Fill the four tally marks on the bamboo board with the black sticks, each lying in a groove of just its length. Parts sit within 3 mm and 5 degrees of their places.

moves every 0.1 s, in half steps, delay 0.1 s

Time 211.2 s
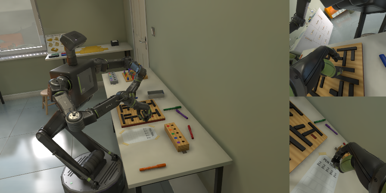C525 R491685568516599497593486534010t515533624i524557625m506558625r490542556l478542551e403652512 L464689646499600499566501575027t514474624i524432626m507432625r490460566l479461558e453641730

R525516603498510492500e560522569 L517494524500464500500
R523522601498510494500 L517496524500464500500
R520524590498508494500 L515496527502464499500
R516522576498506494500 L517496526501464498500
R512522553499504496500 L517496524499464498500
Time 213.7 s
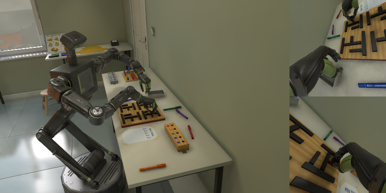C525 R501695605523597493594479525010t515533624i524557625m506558625r490542556l478542551e421661539 L488688680500600500427500568027t514474624i524432626m507432625r490460566l479461559e421626752

L498498499
hold
hold
L497496497
R497498497 L497496495
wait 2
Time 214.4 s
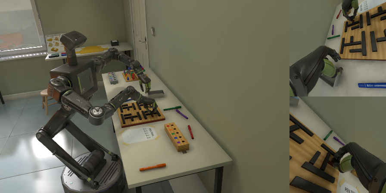C525 R500695605523597493594479525010t515533624i524557625m506558625r490542556l478542551e421661539 L488688680500600500427500568027t514474624i524432626m507432625r490460566l479461559e421626752

hold
R498506501499502498500
R496516501499504496500
R496518501
R498514501
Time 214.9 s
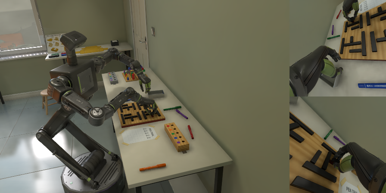C525 R500697605525597492595478524010t515533624i524557625m506558625r490542556l478542551e421663539 L488688679500600500427500568027t514474624i524432626m507432625r490460566l479461559e421626752

R498510501
R498506501
R497500503t503517495r500501500
R495498505502500499500
R498500501514500505500e496500493
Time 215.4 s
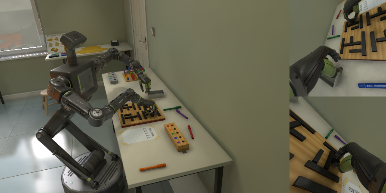C525 R500700605525597492595478524010t515533624i524557625m506558625r490543556l478542551e420665540 L488688679500600500427500568027t514474624i524432626m507432625r490460566l479461559e421626752

R498500494525500508500
R496500493520500511500
R493502496506500513500
R498502501497500519500
R504504501494502524500i498490496
